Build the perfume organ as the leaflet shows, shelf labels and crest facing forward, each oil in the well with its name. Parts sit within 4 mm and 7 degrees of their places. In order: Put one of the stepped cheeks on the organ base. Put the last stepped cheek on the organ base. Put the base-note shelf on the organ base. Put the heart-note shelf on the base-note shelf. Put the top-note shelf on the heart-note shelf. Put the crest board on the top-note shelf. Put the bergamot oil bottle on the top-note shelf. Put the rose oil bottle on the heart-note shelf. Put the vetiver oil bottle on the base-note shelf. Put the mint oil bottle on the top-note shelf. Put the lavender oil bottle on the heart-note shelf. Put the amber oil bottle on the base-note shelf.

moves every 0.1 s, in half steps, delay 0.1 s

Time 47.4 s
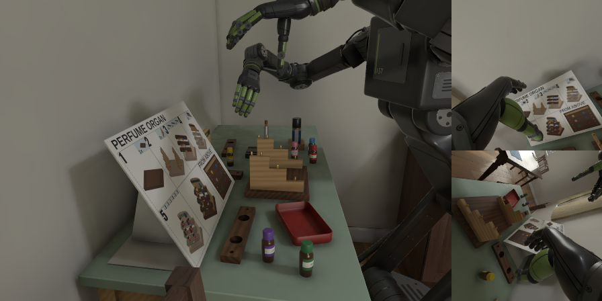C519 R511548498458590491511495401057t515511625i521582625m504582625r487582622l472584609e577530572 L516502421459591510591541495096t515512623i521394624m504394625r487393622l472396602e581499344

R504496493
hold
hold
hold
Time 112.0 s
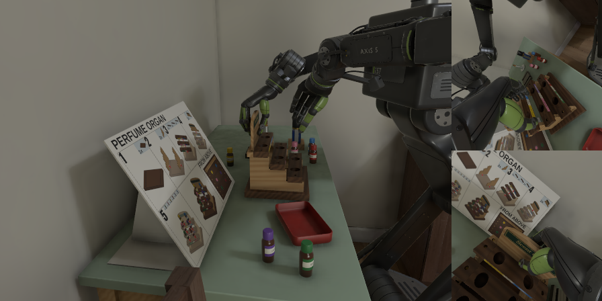C519 R518558467495599489400495504011t516532625i521558626m504557624r487553622l472554609e553524547 L549549441460590515472503404052t515487625i521419626m504420625r488419622l473417609e587499342

Rt499496500i500507500m500507501r500510499l500511500
Ri500501500l500507500
R501488501t499502500e496488499
R501470501
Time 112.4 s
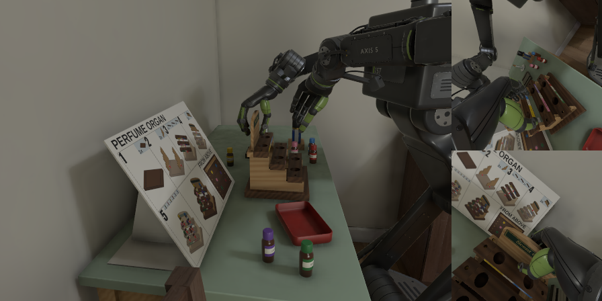C519 R518557467495599489400495504026t515526625i521567626m504566625r487567622l472568609e553524547 L549549441460590515472503404052t515487625i521419626m504420625r488419622l473417609e587498342

R501452501
R503444500
R503438500
R501434501
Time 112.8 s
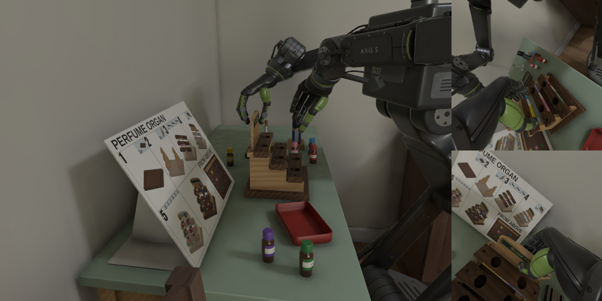C519 R518547467495599489400495505025t515527624i521567625m504566625r487567622l472569609e551520546 L549549441460590515472503404052t515487625i521419626m504420625r488419622l473417609e587499342

R500440506500496503500
R498454511500488506500e501472517
R494472519502480507500
R493486526503474508500
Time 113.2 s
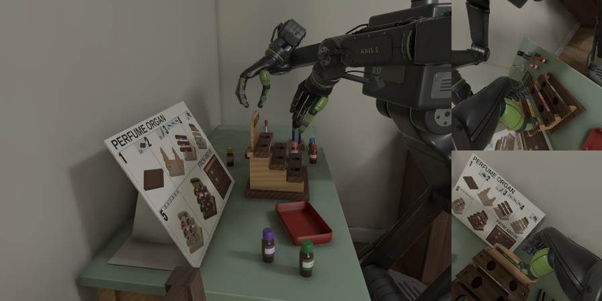C519 R517536468493599489400492498025t515527624i521567625m504566625r487567622l472569609e550513547 L549549441460590515472503404052t515487625i521419626m504420625r488419622l473417609e587498342

R490496529503470511500
R490500529503468511500
R488500530503466511500
R490498529505468510500
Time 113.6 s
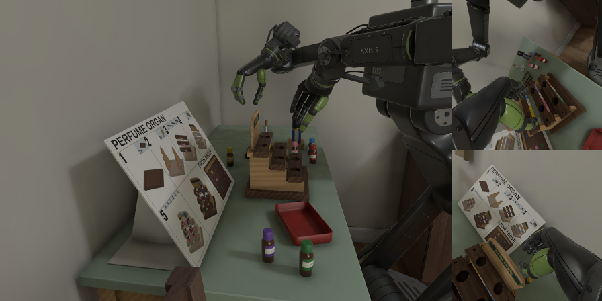C519 R515535474487599490404485475025t515527624i521567625m504566625r487567622l472569609e555513557 L549549441460590515472503404052t515487625i521419626m504420625r488419622l473417609e587499342

R490498529505468510500
R488500527506468511500
R490500526506470511500
R491500524505472510500
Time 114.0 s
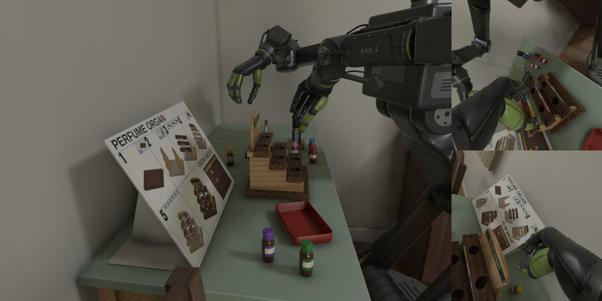C519 R512536480482598491415480452025t515527624i521567625m504566625r487567622l472569609e561513567 L549549441460590515472503404052t515487625i521419626m504420625r488419622l473417609e587499342

R494498519505480507500
R498498509502490504500
hold
hold
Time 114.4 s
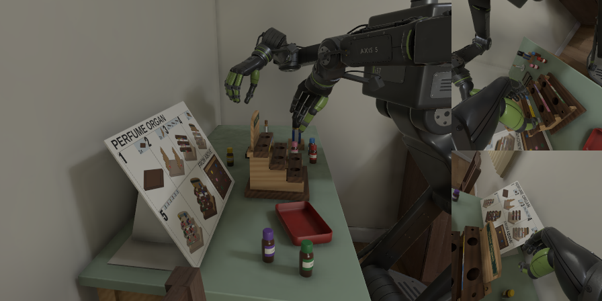C519 R510536483479597491422478441025t515527624i521567625m504566625r487567622l472569609e565512572 L549549441460590515472503404052t515487625i521419626m504420625r488419622l473417609e587498342

hold
R501498501
hold
Rt500496501i500505502m500503501r500499499
Rt500484502i501518502m500513502r501488493l502494499
Rt500472501i502527501m501526502r502477476l505481489
Rt501468498i502531497m502528501r503475457l507471471
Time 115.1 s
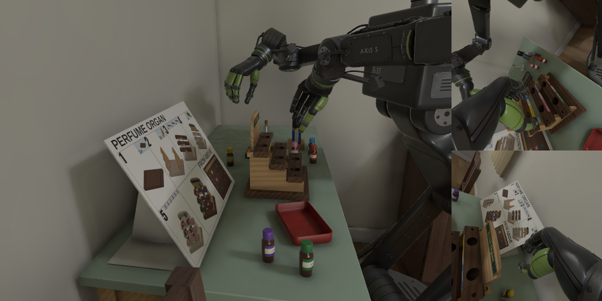C519 R510536483479597491422478441035t515522626i522574627m504570626r487563620l472568609e565512572 L549549441460590515472503404052t515487625i521419626m504420625r488419622l473417609e587498342

Rt501476497i501521497m502526498r502488458l505478460
Ri501511497m501516497r501497474l502490467
Rr500500491
Rr500500498
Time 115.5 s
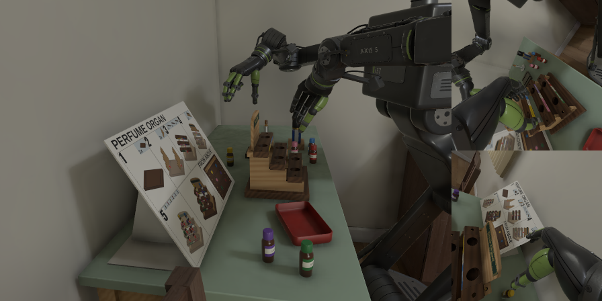C519 R510536483479597491422478441096t515489624i523604625m506603626r490540572l479538569e565512572 L549549441460590515472503404052t515487625i521419626m504420625r488419622l473417609e587498342

Ri500503499m500501500r500500498l500500498
Rr500500498l500500498
Rr500500498
Rr500500498l500500498
R500504506501494501500t499515501i500489500m500489500r500501498l500501498 L502498491
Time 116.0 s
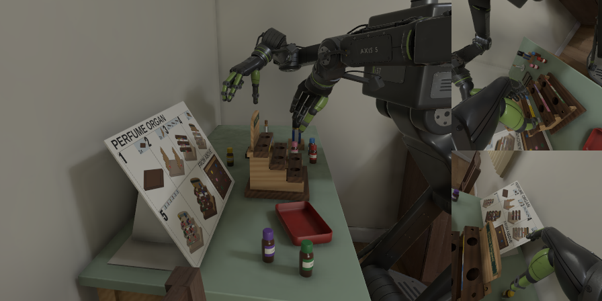C519 R510536483479597491422478441096t516488623i524604625m506606625r490540568l479538562e565512572 L549549441460590515472503404052t515487625i521419626m504420625r488419622l473417609e587498342

R496520516504484504500t499516501i500488500m500488500 L505498474
R492534523507474510500t500514501i500489500m500488500 L505496456
R491542527509468511500t500512500i500489500m500488500 L506496443
R490544532509466511500t500513500i500487500m500488500e525500523 L506498437
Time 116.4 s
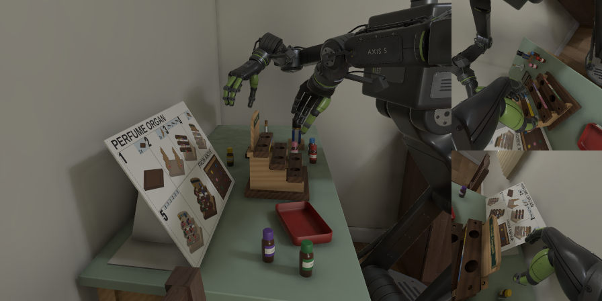C519 R509540486476597492430477432075t515503624i523592625m506595625r490540566l479539560e568514575 L549548436460590515472503404052t515487625i521419626m504420625r488419622l473417609e593499339

R488544530512464511500t500512500i500488500m500488500 L505498445
R488542530512464511500t500504500i500490500m500488500 L504498460
R488544530512466511500t500502500i500495500m500495500
R488544530513466512500t500502500i500497500m500495500
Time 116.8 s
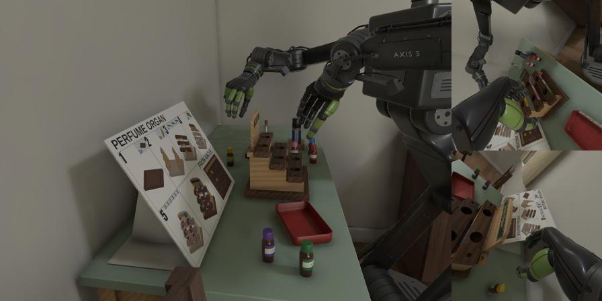C519 R506550492471595494453480414047t515516625i523578625m506579625r490540566l479539560e573514579 L550548424460590515472504404052t515487625i521419626m504420625r488419622l473417609e604500334

R490544532515466511500t500503500
R490544532515466511500i500498500l500500499
R490544532515466511500i500499500 L503498500
R490544529515466511500
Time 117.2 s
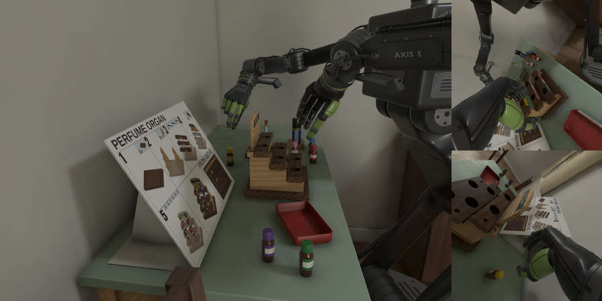C519 R503560499464593495477487403041t515518625i523574625m506575625r490540566l479539560e575516580 L550548424460590515472503404052t515487625i521419626m504420625r488419622l473417609e604500334

R488542530515466511500
R491542527513470509500
R494540519512478508500
R498530511507486504500
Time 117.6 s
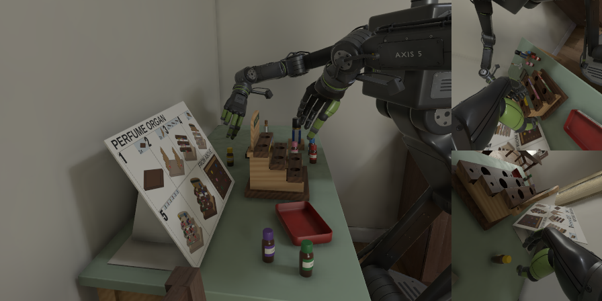C519 R500570506459591496502497400041t515519625i523574625m506574625r490540566l478539559e574519579 L550548424460590515472503404052t515487625i521419626m504420625r488419622l473417609e604500334

R500514506504494501500
hold
hold
hold
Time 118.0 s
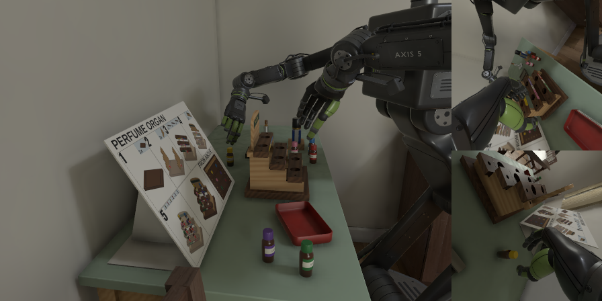C519 R499574507457590497509501400041t515519625i523574625m506574625r490540566l478539559e574521578 L550548424460590515472503404052t515487625i521419626m504420625r488419622l473417609e604500334

hold
hold
hold
R501496499
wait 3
R501522499t500502500i500499500m500499500
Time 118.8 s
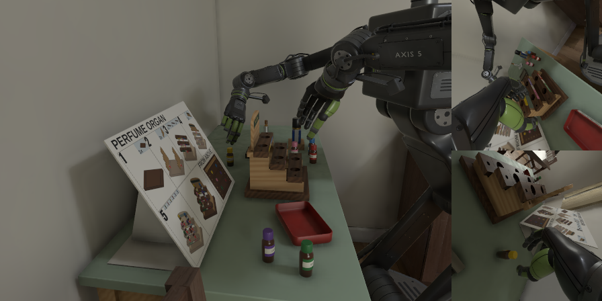C519 R499574507458590497508501400041t515519625i523574625m506574625r490540566l478539559e574521577 L550548424460590515472503404052t515487625i521419626m504420625r488419622l473417609e604500334

R498542496t500507499i500497500m500497500r500500499
R500546497t500502500i500499500m500499500r499500500
R500534500499500501500t500506499i500497499m500497499r500500499e500512494
R501518501t500501500i500499500m500499500r500500501e499500499
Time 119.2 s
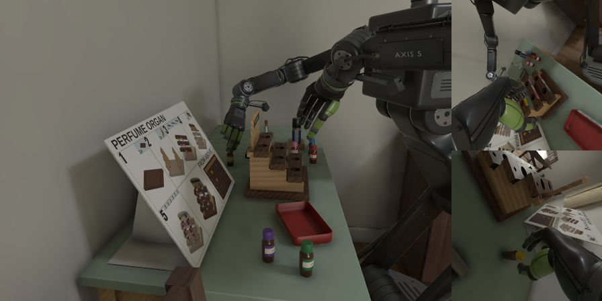C519 R499582506458591497508500400035t515523624i523572625m506573625r490540566l478539559e573524576 L550548424460590515472503404052t515487625i521419626m504420625r488419622l473417609e604500334

Rt500505499i500497500m500497499r500500499e499500499
R503498500t500501500i500500501m500499500r500500501
Rt500505499i500498499m500497499r500500498l501500499
Rt500502501i500495500m500497501r500500501l500500501
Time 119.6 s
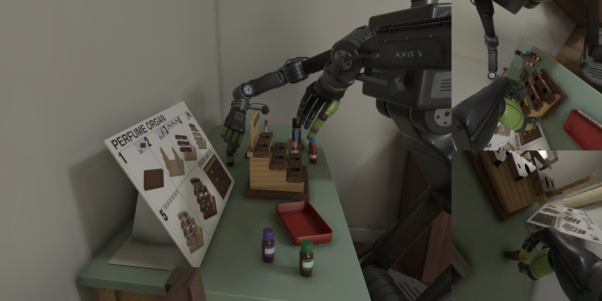C519 R499584506457590496508500400029t515526624i523570625m506570625r490540566l478539559e573525576 L550548424460590515472503404052t515487625i521419626m504420625r488419622l473417609e604500334

Rt500502501m500497501l500500501
Rt500502501m500497501r500500501
Rt500504500i500495500m500495500
Rt500505500i500495500m500495500
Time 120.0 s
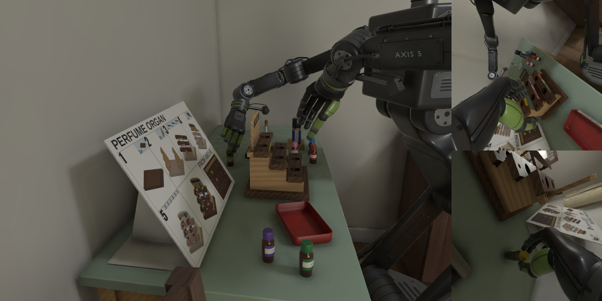C519 R499584506457590496508500400021t515529625i523565625m506566625r490540566l478539560e573525576 L550548424460590515472503404052t515487625i521419626m504420625r488419622l473417609e604500334

Rt500505500i500495500m500495500
Rt500500499i500500499m500495500
Rm500495500
Rm500494500
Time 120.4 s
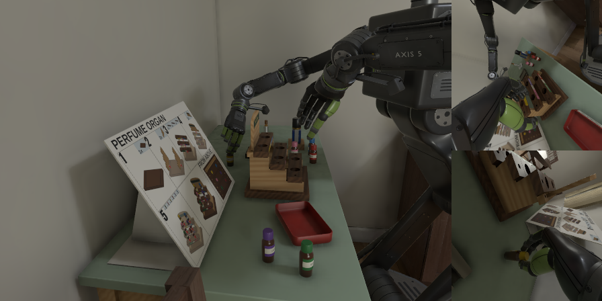C519 R499584506457590496508500400016t515531625i524562625m506560626r490540566l478539560e573525576 L550548424460590515472503404052t515487625i521419626m504420625r488419622l473417609e604500334

Rt500505499i500498500m500499499
Rt500510498i500496500m500499498r500500498l501500498
R501494501i500497500r500500497
R501480501i499496499m500497498r500500497l501500497
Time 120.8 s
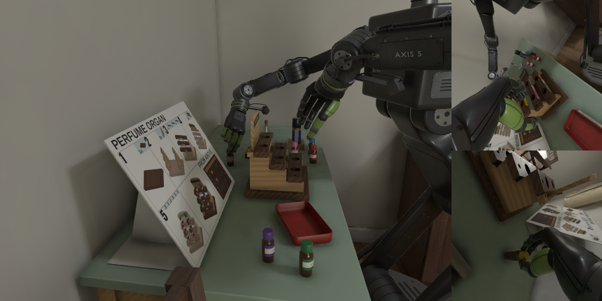C519 R499584506457590496508500400014t515532624i524562625m506560625r490540565l479539559e573525576 L550548424460590515472503404052t515487625i521419626m504420625r488419622l473417609e604500334

R500462500m500496498r500500497
R501452499r500500497l500500497
R503454500r500500497
R503468500
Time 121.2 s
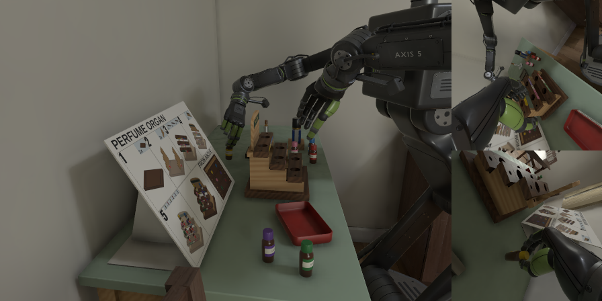C519 R499576506457590496508500400013t515533624i524562625m507560625r490540561l479539555e573522577 L550548424460590515472503404052t515487625i521419626m504420625r488419622l473417609e604500334

Rr500500497l501501498
hold
hold
Ri499495499r500501498l500501498
hold
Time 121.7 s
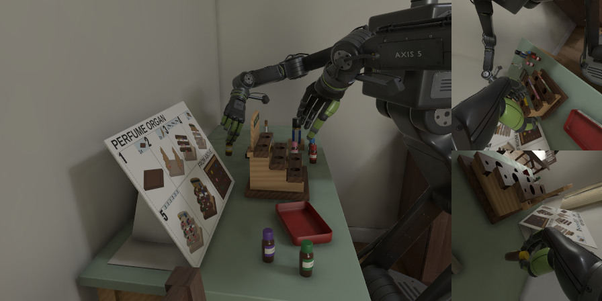C519 R499574506457590496508500400013t515533624i524562625m507560625r490540558l479540553e573521577 L550548424460590515472503404052t515487625i521419626m504420625r488419622l473417609e604500334

hold
R500474500t501506499r499502499l500501500
R500448500t501505499i500496498m499497499r499502500
R503422500l500500501
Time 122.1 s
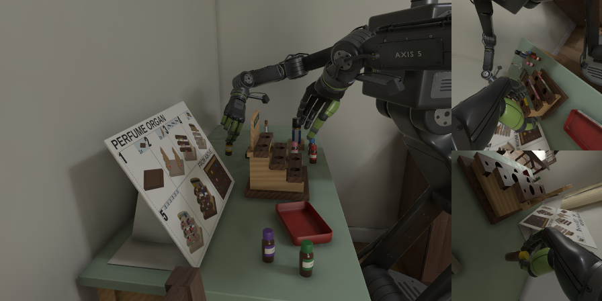C519 R499572506457590496508500400014t515532624i523562626m507559625r490541557l479541551e573520577 L550548424460590515472503404052t515487625i521419626m504420625r488419622l473417609e604500334

R508408497i500497499m500498500r500500501e499462510
R521400492l500499501e499458510
R538402489r500499501e505460513
R560420482500500497500t500505499e513464518
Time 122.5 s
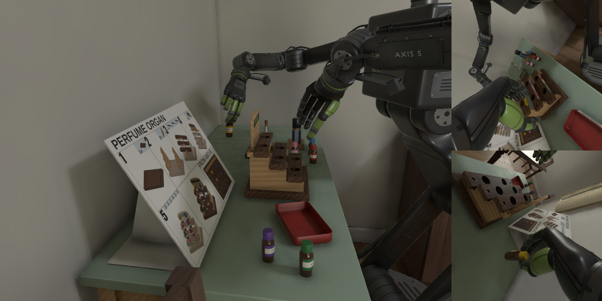C519 R501553505457590496508500400014t515532624i524562625m506559626r490542558l478541552e573513579 L550548424460590515472503404052t515487625i521419626m504420625r488419622l473417609e604500334

R578440477500500494500e521472522
R594466472
R598486468498500496500t501507498i499495498m500497498
R595498459500500494500t501505499i499496499m500498499
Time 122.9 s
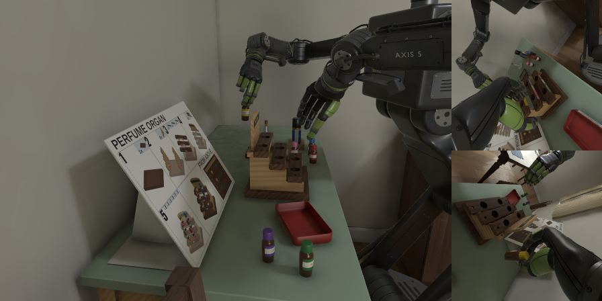C519 R517541500459591497508500400014t515532624i524562625m506559626r490542558l478541553e578507584 L550548424460590515472503404052t515487625i521419626m504420625r488419622l473417609e604500334

R586504446498500493500t501506499
R559506424498500493500t501507498i499496499m500498499
R532506407498500493500t501506498
R496504404500498494500t501505499i499496499
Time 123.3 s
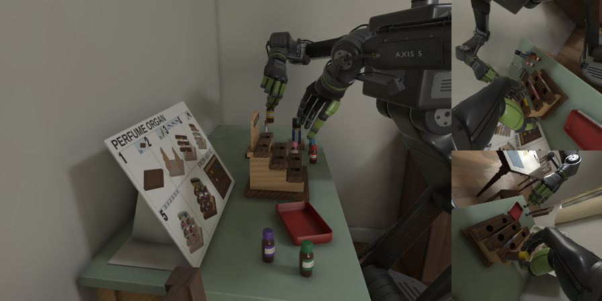C519 R534542488463593496508499400014t515532625i524562625m507559625r490541558l478541553e576507582 L550548424460590515472503404052t515487625i521419626m504420625r488419622l473417609e604500334

R471504405500498494500r500500501l501500501e425506420
R459504408498500496500e433502416
R457504414498500496500t500507499
R460504428t500508498r500501499
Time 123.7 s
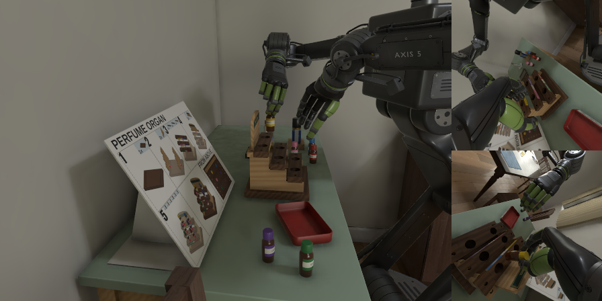C519 R529543467467594496508498400014t516532625i524562625m507559625r490541559l479541553e559509565 L550548423460590515472503404052t515487625i521419626m504420625r488419622l473417609e604500334

R468506443499500499500i499495499l500500499
R482514470
R495520493r500500499
R502512504t501506498i500495498
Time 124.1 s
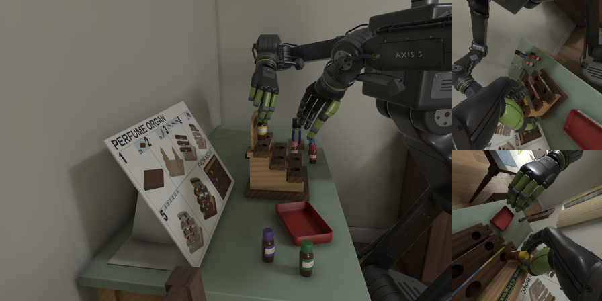C519 R522545454469595495508498400013t515532625i523562626m507559625r490542558l478541553e552510552 L550548423460590515472503404052t515487625i521419626m504420625r488419622l473417609e604500334

R502502504t501505499i500496499m500498500
Rr500500501l500500501
hold
hold
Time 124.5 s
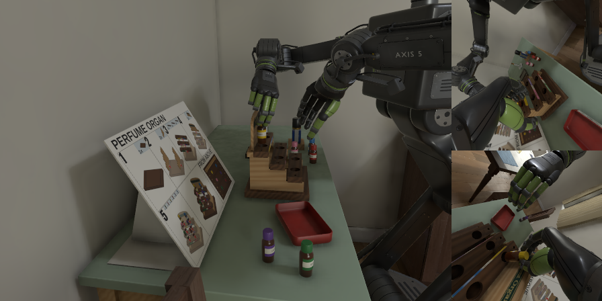C519 R522547454469595495508498400014t515532625i524562626m507559626r490542558l478541553e552511552 L550548424460590515472503404052t515487625i521419626m504420625r488419622l473417609e604500334

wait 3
R503498503
R502498504
R502498504
hold
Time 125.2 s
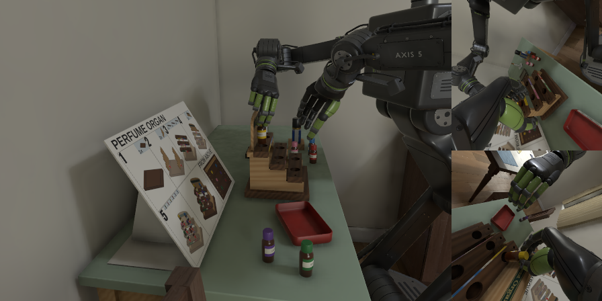C519 R522547454469595495508498400014t515532625i524562626m507559626r490542559l478541554e552511553 L550548423460590515472503404052t515487625i521419626m504420625r488419622l473417609e604500334

hold
R504500504496500507500
R507500504491502513500
R507500504487502518500
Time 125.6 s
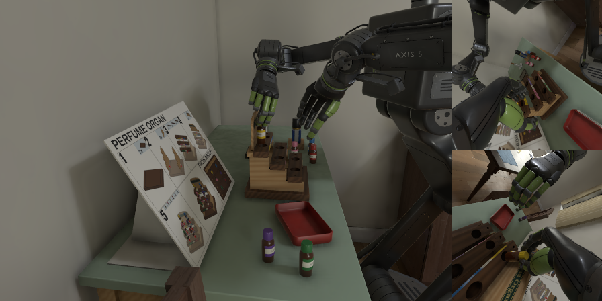C519 R522548455466594493508496400014t515532625i524562626m507559626r490542559l478541554e553512554 L550548423460590515472503404052t515487625i521419626m504420625r488419622l473417609e604500334

R506502505487500520500
R507504504489500517500
R506504503492500512500
R504502501495500506500
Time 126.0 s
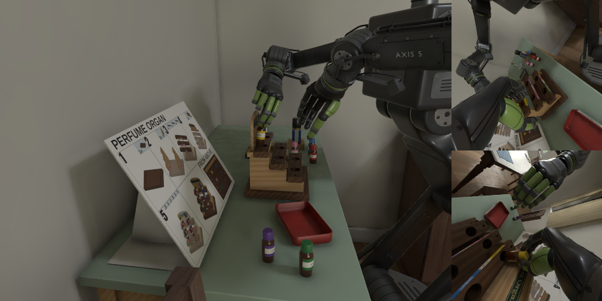C519 R523548455454588486509488401014t515532625i524562626m507559626r490542559l478541554e556516558 L550548424460590515472503404052t515487625i521419626m504420625r488419622l473417609e604500334

hold
hold
hold
hold
R501496501497500506500
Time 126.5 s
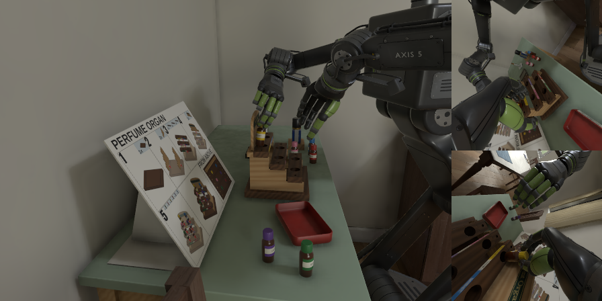C519 R523549455452587484509487401014t515532625i524562626m507559626r490542559l478541554e557517559 L550548423460590515472503404052t515487625i521419626m504420625r488419622l473417609e604500334

R501496501495500512500
R504496501495500512500
R504498501495500509500
R504500501496500507500
